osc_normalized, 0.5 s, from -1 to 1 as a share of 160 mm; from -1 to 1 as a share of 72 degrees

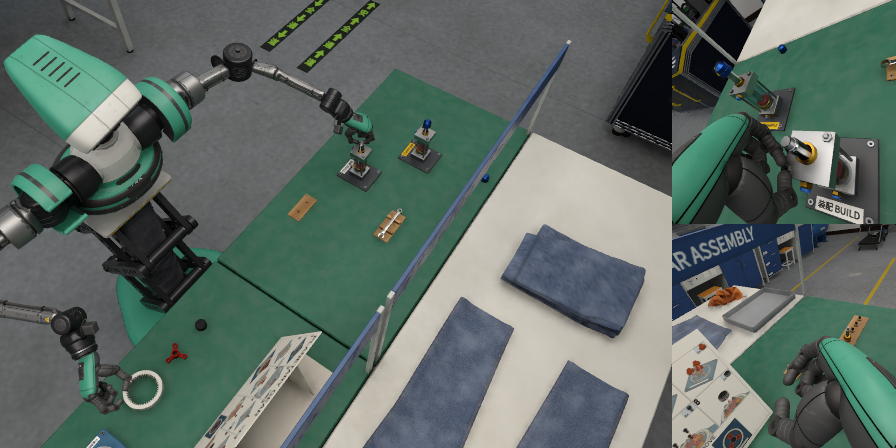R 532 -442 272, 69 27 -67, 35 -94 -1, 6, tips 17 32 106, 18 62 108, 7 43 74, -9 40 66, -22 39 59. L 478 638 129, -1 0 -100, -78 -62 1, 0, tips 17 -35 106, 19 -55 108, 6 -44 65, -9 -41 57, -21 -40 52. Base. Camera 1123 -468 1574, -30 45 -84, 82 57 2

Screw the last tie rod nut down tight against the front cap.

[0.000, 0.000, 0.000, 0.000, 0.000, 0.000, 0.87, 0.000, 0.000, 0.000, 0.000, 0.000, 0.000, 0.000, 0.000, 0.000, 0.000, 0.000, 0.000, 0.000, 0.000, 0.000, 0.014, 0.007, 0.006, -0.003, -0.004, -0.524, 1.00, 0.000, 0.000, 0.000, 0.000, 0.000, 0.000, 0.000, -0.003, -0.007, -0.004, -0.013, -0.011, -0.002, -0.005, -0.007, 0.000, 0.000, 0.000]
